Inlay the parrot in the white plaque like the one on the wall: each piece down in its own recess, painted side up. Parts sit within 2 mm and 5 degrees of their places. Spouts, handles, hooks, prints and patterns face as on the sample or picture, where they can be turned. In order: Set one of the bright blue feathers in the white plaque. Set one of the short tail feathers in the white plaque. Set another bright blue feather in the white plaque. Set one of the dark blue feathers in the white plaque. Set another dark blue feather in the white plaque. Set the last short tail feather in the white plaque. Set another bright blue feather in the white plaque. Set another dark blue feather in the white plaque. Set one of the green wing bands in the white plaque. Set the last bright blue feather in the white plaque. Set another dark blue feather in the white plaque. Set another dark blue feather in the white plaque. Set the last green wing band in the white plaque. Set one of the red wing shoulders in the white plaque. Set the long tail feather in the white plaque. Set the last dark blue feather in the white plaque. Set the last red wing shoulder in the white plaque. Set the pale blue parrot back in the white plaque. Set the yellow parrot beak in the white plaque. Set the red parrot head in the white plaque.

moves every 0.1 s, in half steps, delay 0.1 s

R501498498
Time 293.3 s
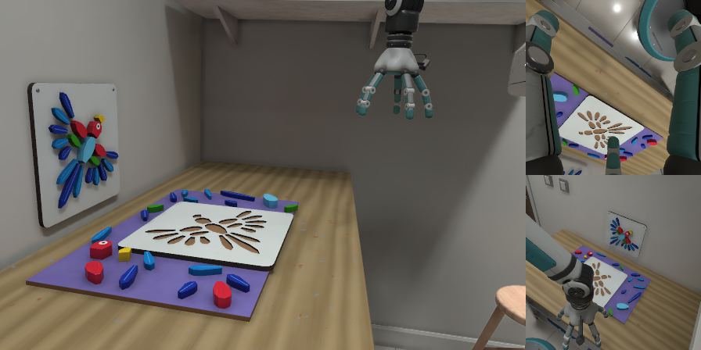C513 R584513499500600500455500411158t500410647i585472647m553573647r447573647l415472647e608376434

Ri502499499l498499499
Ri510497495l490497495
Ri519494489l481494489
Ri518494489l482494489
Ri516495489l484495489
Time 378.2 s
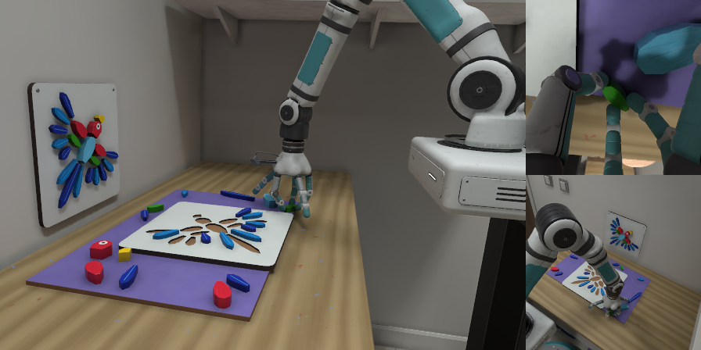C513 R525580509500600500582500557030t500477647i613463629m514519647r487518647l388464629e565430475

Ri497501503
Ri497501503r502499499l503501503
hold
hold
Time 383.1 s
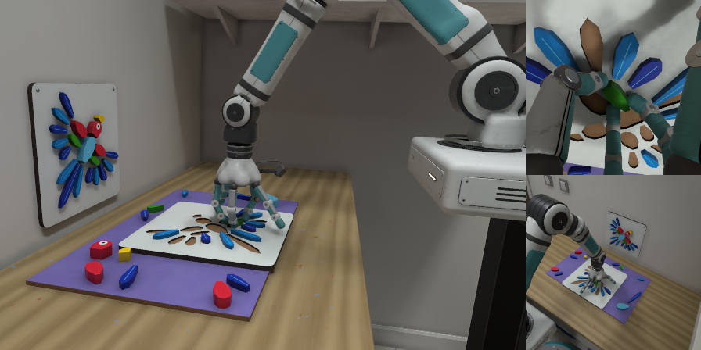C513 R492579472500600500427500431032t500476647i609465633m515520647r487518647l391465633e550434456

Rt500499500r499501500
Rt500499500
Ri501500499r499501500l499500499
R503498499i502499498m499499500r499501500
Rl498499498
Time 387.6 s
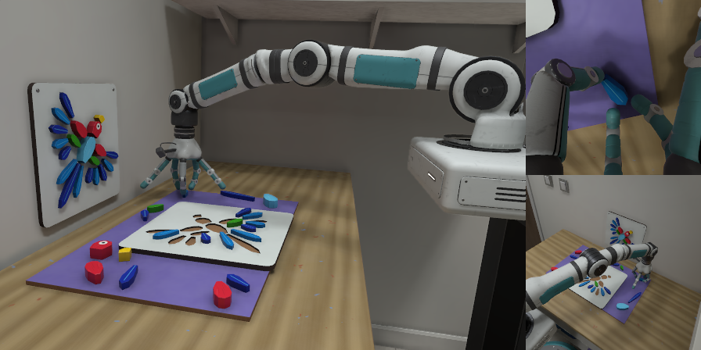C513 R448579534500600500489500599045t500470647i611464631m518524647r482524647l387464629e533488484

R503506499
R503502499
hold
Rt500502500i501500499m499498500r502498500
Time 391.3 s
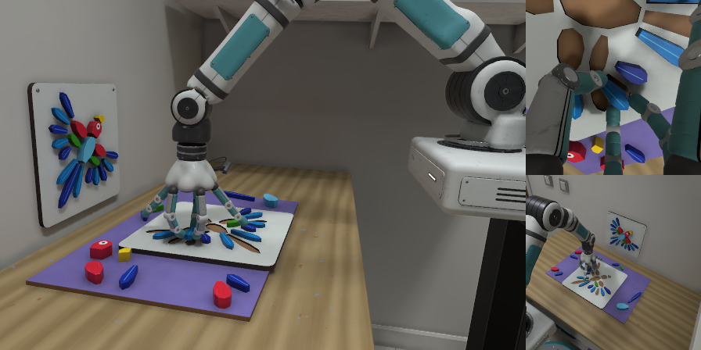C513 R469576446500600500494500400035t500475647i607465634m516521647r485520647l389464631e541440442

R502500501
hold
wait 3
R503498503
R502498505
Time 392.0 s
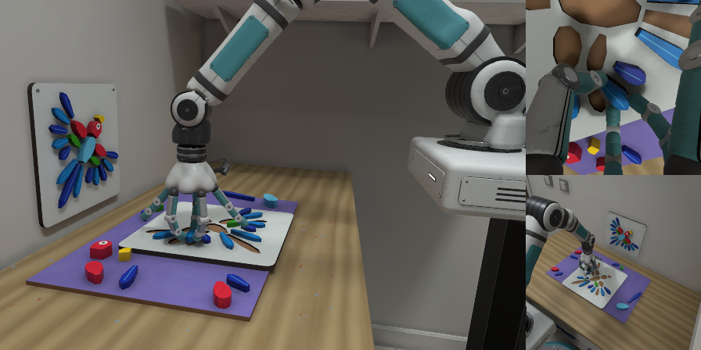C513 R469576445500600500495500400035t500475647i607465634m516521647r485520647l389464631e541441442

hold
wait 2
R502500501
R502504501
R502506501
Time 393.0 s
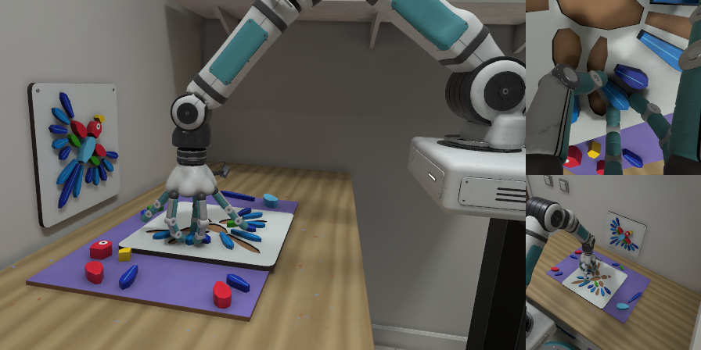C513 R469578446500600500495500400035t500475647i607465634m516521647r485520647l389464631e540442442

Rt500499500i501500500m500501500r500501500
Rr499501500
Rt500499500m501501500
Rt500498500i500499500m501501500r499502500
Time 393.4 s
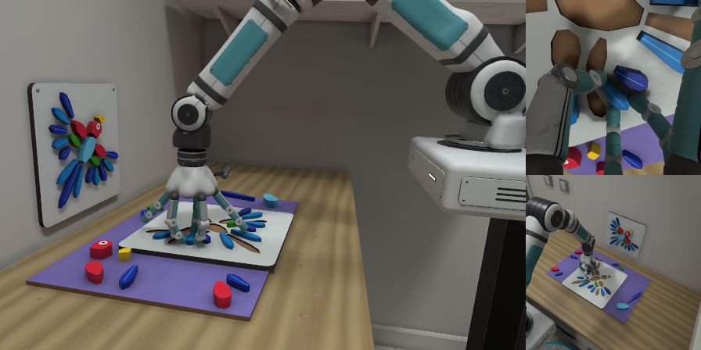C513 R469579446500600500495500400037t500474647i606466635m516522647r485520647l389464631e540442443

Rt500498500i498500502m501502500r498503500
Rt500498500i499500501
Ri501500500
R502498501
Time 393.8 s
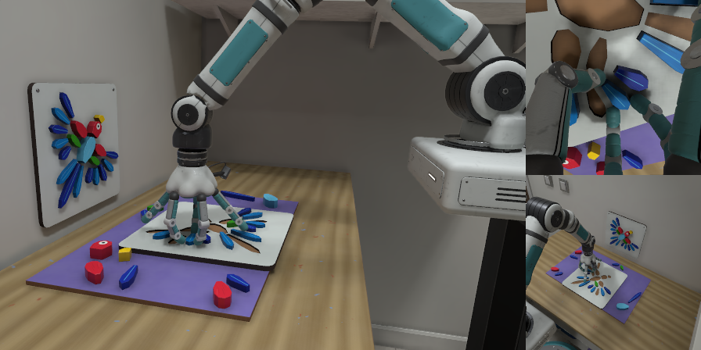C513 R469579446500600500495500400041t500472647i606465635m517524647r483523647l389464631e540442443

R503498499
Rm500499500
Rr500500501
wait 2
R502494501
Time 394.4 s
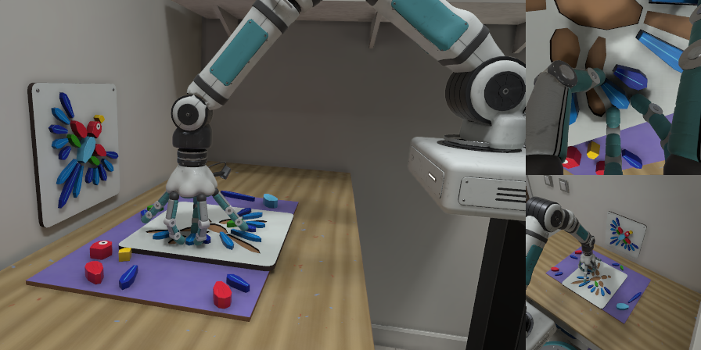C513 R469578445500600500495500400042t500472647i606465635m518523647r483523648l389464631e540442442

R501488498
R498480490500510500500i503499498m499500500r500500499l499500499
R492478479500524500500t500503500i506498494m498498500r503496499l498500498
R482482459500542500500t500506500m496495500r504495499
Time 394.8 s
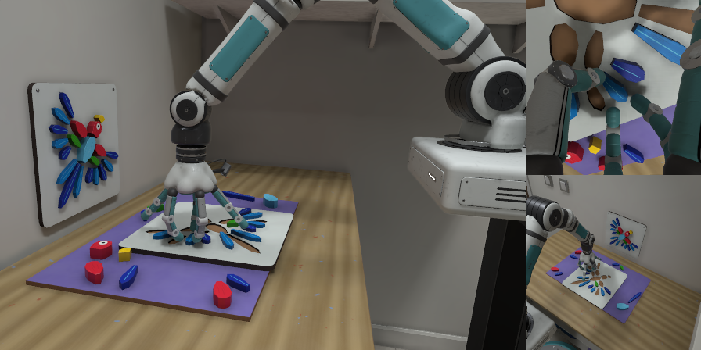C513 R469576444500600500489500401041t500472647i607465634m517523647r483523647l390464631e541441442

R475488440500560500500t500502499i504499496m498498499r502498499
R469494428500574500500t500502499i501500500m498498499r502498499l498499498
R465498422500580500500t500501499i501500499m499499499l497499497
R463498419499584502500t500503500i499500501m499498500l498499498
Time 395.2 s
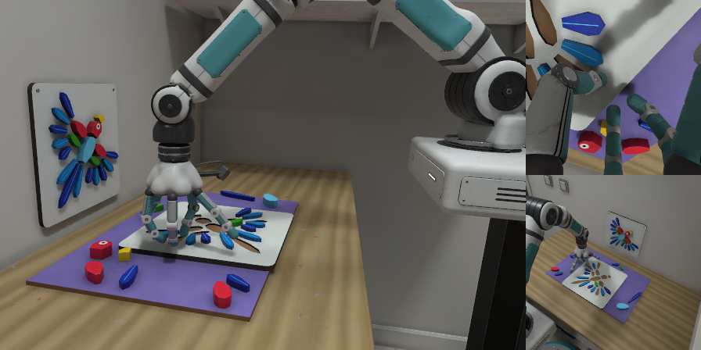C513 R462574430500600500445500416033t500476646i612464630m514520646r486519646l390464632e539443436

R465498418499584502500t500502500i498501502r501499500
R466498420500582500500i497501503l499500499
R466500425500580500500i501500499l497499497
R472506436499568502500i502499498
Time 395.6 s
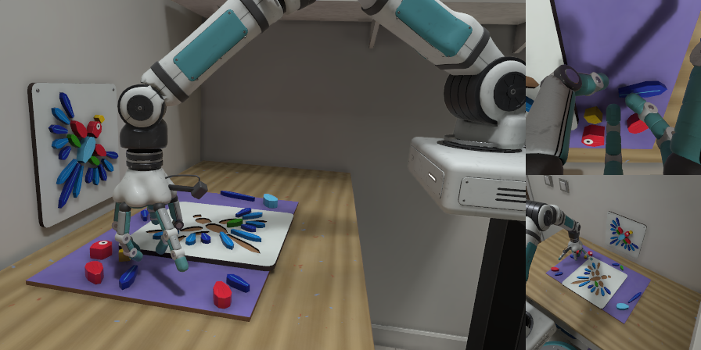C513 R454574412501600501407501464029t500478646i610464632m513518646r487518646l391465633e535449427

R481510451499552502500
R489510471499532502500
R495508487499516502500l496499496
R499504497
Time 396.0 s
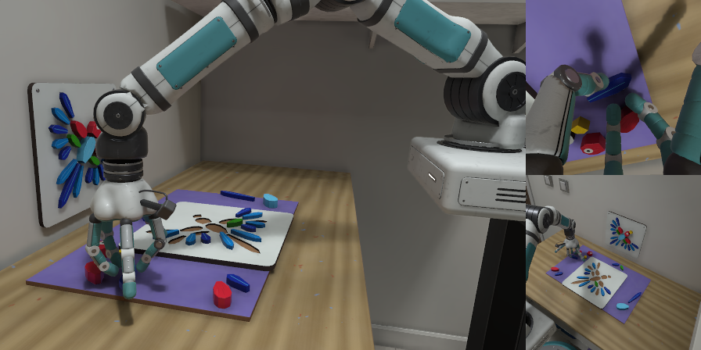C513 R450577403500600501400500497029t500478646i612463630m513518646r487518646l390464632e532456422

hold
hold
hold
R504502502
R502506501
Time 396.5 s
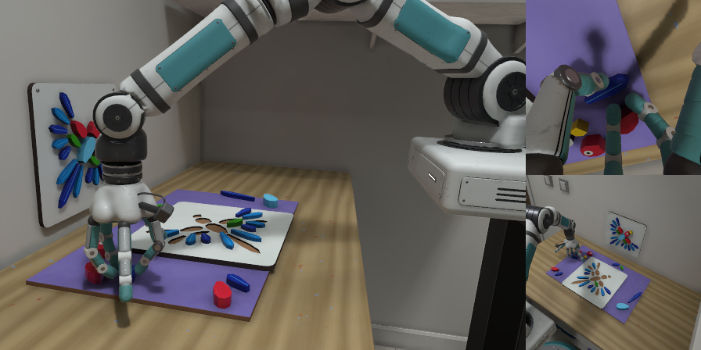C513 R449577403500600501400500499029t500478646i612463630m513518646r487518646l390464632e532457421

R502510501498500499500
R501512503
R501510503
R502506501
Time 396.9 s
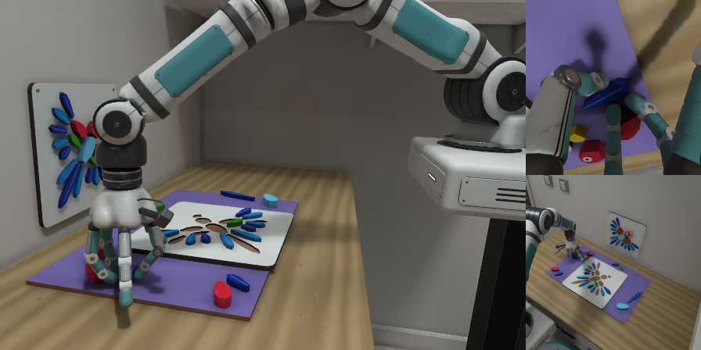C513 R449580403500600500400500499029t500478646i612463630m513518646r487518646l390464632e531458422

R502502501
hold
Rt500501500m499499500r500499500l498499497
Rt500504500m497497500r502496500
Rm497496500
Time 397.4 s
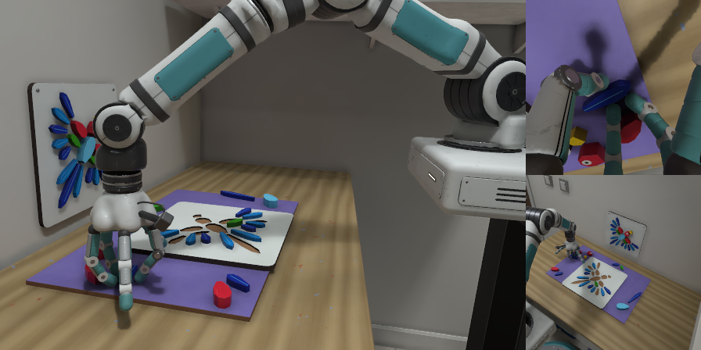C513 R449581403500600500400500499028t500479646i612463630m513518646r487518646l390465632e531459421

Rt500504500m497496500r503496500
Rt500504500m497496500r503496500
Rt500499500m499498500r502498500
Rt500501499i499500501m499499499r501499499l497499497
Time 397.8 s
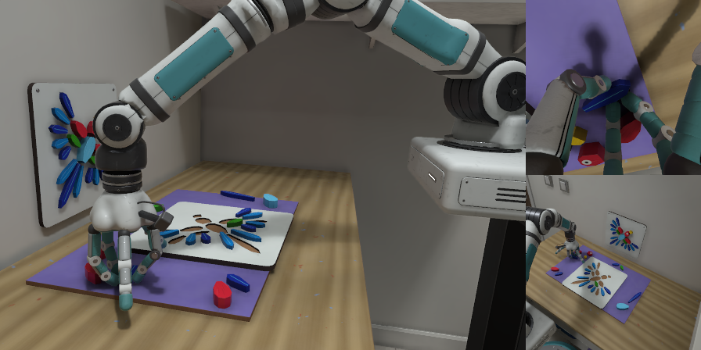C513 R449581403500600500400500499020t500482647i612463630m510514647r489514647l391465633e531459421

Ri498501502m500499499
Ri497501503r500500499l498499498
hold
Ri498501502r499499500
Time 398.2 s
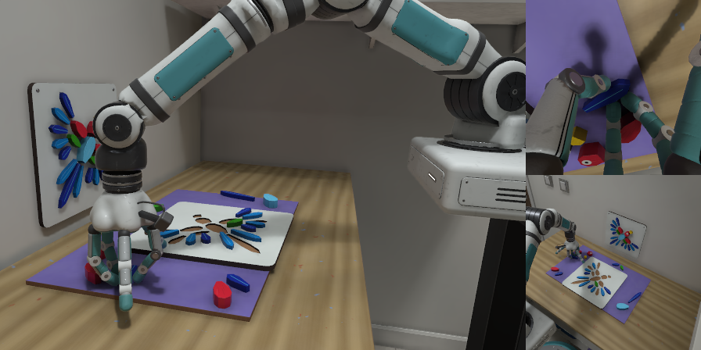C513 R449581403500600500400500499020t500481646i610464631m510514647r490514647l392465634e531459421

Ri499500500
R502490505500504500500
R502482514500510500500i499500500r500499499
R500472538500524500500
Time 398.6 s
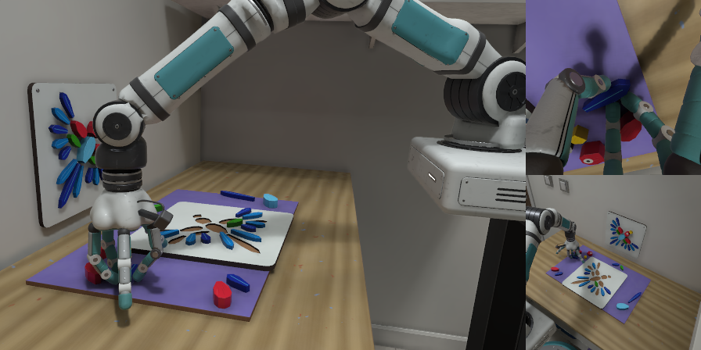C513 R449580403500600500400500501020t500481646i608465633m510514647r489514647l392465634e531459422

R500468562500540500500
R500470586500556500500
R499478603500570500500
R499488612500576500500
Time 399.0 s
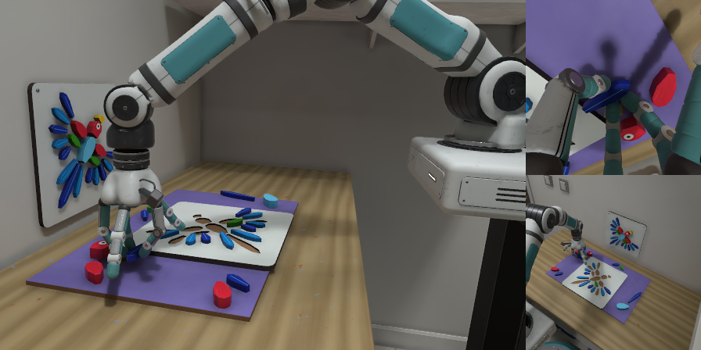C513 R449574418500600500406500535020t500481646i608465633m510514647r489514646l392465634e532454428

R498494614500578500500
R498498614500576500500
R498502609502574501500
R499508592502564501500
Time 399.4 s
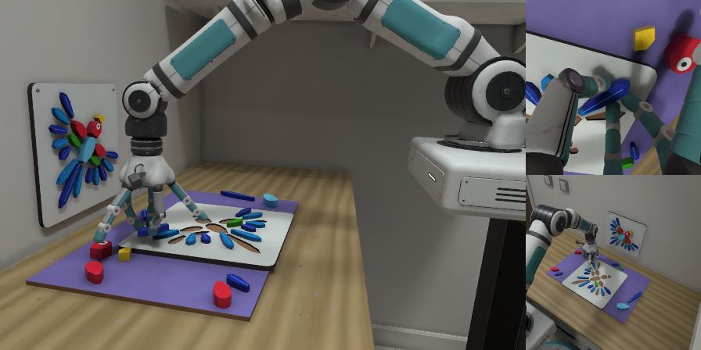C513 R448573443500600499441501581020t500481646i608465633m510514647r489514646l392465634e533452440

R500512571500548500500
R500512544500530500500
R501508522502514501500
R503504508502504501500
